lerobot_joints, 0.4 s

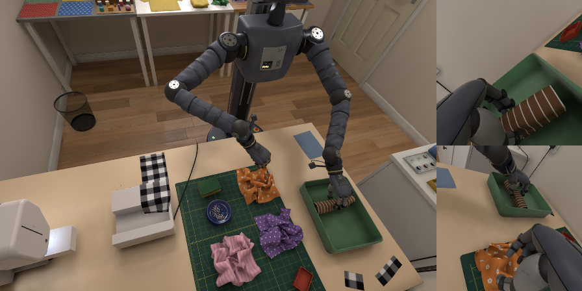R joints 68 59 -77 105 84 -46 0, 536 -190 863, -3 12 -99, 73 68 6, 18, tips 15 23 124, 15 70 125, 7 43 74, -10 40 66, -22 40 60. L joints 65 13 -82 51 9 -36 72, 789 84 794, 43 -1 -90, -90 8 -42, 23, tips 15 -22 125, 25 -60 126, 6 -60 126, -10 -41 59, -22 -41 53. Torso joints 639. Base. Camera 954 -574 1677, -54 23 -81, 28 96 8
{"right_j1.pos": 67.5, "right_j2.pos": 59.4, "right_j3.pos": -77.2, "right_j4.pos": 104.6, "right_j5.pos": 83.6, "right_j6.pos": -45.8, "right_j7.pos": 0.4, "right_grip.pos": 19, "right_thumb_x.pos": 15.0, "right_thumb_y.pos": 23.4, "right_thumb_z.pos": 124.3, "right_index_x.pos": 15.2, "right_index_y.pos": 70.4, "right_index_z.pos": 125.3, "right_middle_x.pos": 6.6, "right_middle_y.pos": 43.5, "right_middle_z.pos": 73.9, "right_ring_x.pos": -9.8, "right_ring_y.pos": 40.4, "right_ring_z.pos": 65.9, "right_little_x.pos": -21.6, "right_little_y.pos": 39.6, "right_little_z.pos": 59.7, "left_j1.pos": 65.3, "left_j2.pos": 13.1, "left_j3.pos": -82.3, "left_j4.pos": 50.9, "left_j5.pos": 9.1, "left_j6.pos": -35.7, "left_j7.pos": 72.0, "left_grip.pos": 24, "left_thumb_x.pos": 14.9, "left_thumb_y.pos": -21.9, "left_thumb_z.pos": 124.9, "left_index_x.pos": 24.7, "left_index_y.pos": -60.3, "left_index_z.pos": 126.2, "left_middle_x.pos": 6.2, "left_middle_y.pos": -60.4, "left_middle_z.pos": 126.3, "left_ring_x.pos": -9.7, "left_ring_y.pos": -41.5, "left_ring_z.pos": 59.3, "left_little_x.pos": -21.8, "left_little_y.pos": -40.8, "left_little_z.pos": 53.4, "t1.pos": 639.2, "forward.pos": 0.0, "left.pos": 0.0, "turn_left.pos": 0.0}

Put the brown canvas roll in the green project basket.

{"right_j1.pos": 67.5, "right_j2.pos": 59.4, "right_j3.pos": -77.2, "right_j4.pos": 104.7, "right_j5.pos": 83.5, "right_j6.pos": -45.8, "right_j7.pos": 0.4, "right_grip.pos": 19, "right_thumb_x.pos": 15.0, "right_thumb_y.pos": 22.9, "right_thumb_z.pos": 124.1, "right_index_x.pos": 15.1, "right_index_y.pos": 70.7, "right_index_z.pos": 125.4, "right_middle_x.pos": 6.6, "right_middle_y.pos": 43.6, "right_middle_z.pos": 74.1, "right_ring_x.pos": -9.8, "right_ring_y.pos": 40.4, "right_ring_z.pos": 66.0, "right_little_x.pos": -21.4, "right_little_y.pos": 39.6, "right_little_z.pos": 59.8, "left_j1.pos": 65.7, "left_j2.pos": 13.5, "left_j3.pos": -82.5, "left_j4.pos": 51.5, "left_j5.pos": 11.7, "left_j6.pos": -36.2, "left_j7.pos": 70.3, "left_grip.pos": 9, "left_thumb_x.pos": 15.9, "left_thumb_y.pos": -34.3, "left_thumb_z.pos": 122.5, "left_index_x.pos": 23.6, "left_index_y.pos": -54.6, "left_index_z.pos": 124.6, "left_middle_x.pos": 5.8, "left_middle_y.pos": -55.4, "left_middle_z.pos": 124.2, "left_ring_x.pos": -9.8, "left_ring_y.pos": -41.6, "left_ring_z.pos": 59.4, "left_little_x.pos": -21.6, "left_little_y.pos": -40.8, "left_little_z.pos": 53.3, "t1.pos": 639.2, "forward.pos": 0.0, "left.pos": 0.0, "turn_left.pos": 0.0}
